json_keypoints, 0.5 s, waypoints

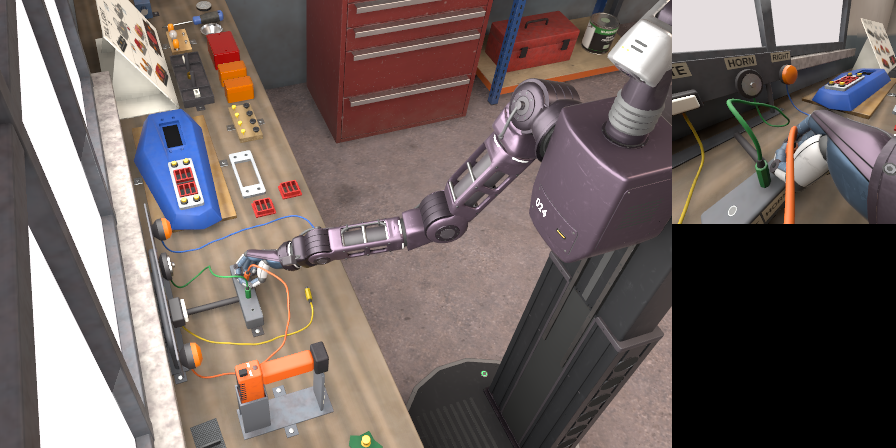R 615 -287 880, 68 30 -67, 47 -88 8, 0, tips 19 35 89, 16 41 91, 6 38 52, -9 36 47, -19 35 43. Base. Camera 728 549 2039, -24 -61 -75, -94 33 3
{"arm": {"points": [533.8, -323.3, 960.7, 610.6, -278.5, 879.5, 620.0, -296.1, 881.2], "thumb": [18.8, 35.0, 89.2], "index": [16.3, 41.5, 90.8], "middle": [5.5, 37.8, 52.0], "ring": [-8.8, 36.0, 46.6], "little": [-18.7, 35.5, 42.7]}, "base": [0.0, 0.0, 0.000]}

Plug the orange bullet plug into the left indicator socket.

{"arm": {"points": [531.1, -325.2, 964.9, 608.1, -280.2, 884.0, 617.5, -297.7, 885.6], "thumb": [17.7, 50.7, 79.6], "index": [19.2, 27.6, 80.1], "middle": [5.7, 37.5, 52.9], "ring": [-8.8, 36.0, 46.3], "little": [-18.3, 35.5, 42.9]}, "base": [-0.1, -0.2, 0.000]}
